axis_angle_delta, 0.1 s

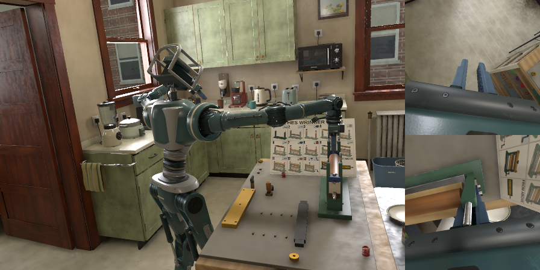R 478 -594 192, 0 1 -100, 86 51 0, 12. L 531 392 386, 63 -16 -76, -25 -97 0, 20. Base. Camera -861 -1367 655, 59 77 -23, 78 -62 -10

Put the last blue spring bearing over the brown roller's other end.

right gripper: 3.8
left position: 0.0 0.0 0.0
base: 0.0 0.0 0.0
